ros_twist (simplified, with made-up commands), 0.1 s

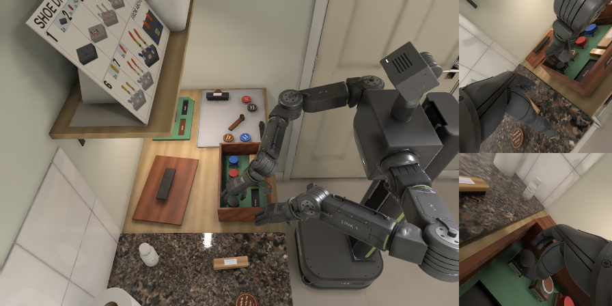R 598 142 76, 11 2 -99, 97 24 11, 46, tips 13 10 104, 20 69 106, 5 69 105, -8 34 52, -18 33 46. L 468 285 190, 0 0 -100, -97 25 0, 81, tips 13 10 103, 18 -89 104, 3 -90 105, -11 -90 102, -24 -88 86. Base. Camera 576 732 1088, 3 -63 -78, -100 -1 -3

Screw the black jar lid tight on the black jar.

right_twist: {linear: {x: 0.000, y: -0.002, z: -0.025}, angular: {x: 0.01, y: 0.00, z: 1.37}}
right_gripper: {position: 0.047}
right_thumb: {thumb_x: 0.000, thumb_y: 0.000, thumb_z: 0.000}
right_index: {index_x: -0.010, index_y: 0.002, index_z: 0.000}
right_middle: {middle_x: 0.000, middle_y: 0.000, middle_z: 0.000}
right_ring: {ring_x: 0.000, ring_y: 0.000, ring_z: 0.000}
right_little: {little_x: 0.000, little_y: 0.000, little_z: 0.000}
left_twist: {linear: {x: 0.000, y: 0.000, z: 0.000}, angular: {x: 0.00, y: 0.00, z: 0.00}}
left_gripper: {position: 0.081}
left_thumb: {thumb_x: 0.000, thumb_y: 0.000, thumb_z: 0.000}
left_index: {index_x: 0.000, index_y: 0.000, index_z: 0.000}
left_middle: {middle_x: 0.000, middle_y: 0.000, middle_z: 0.000}
left_ring: {ring_x: 0.000, ring_y: 0.000, ring_z: 0.000}
left_little: {little_x: 0.000, little_y: 0.000, little_z: 0.000}
cmd_vel: {linear: {x: 0.000, y: 0.000}, angular: {z: 0.00}}
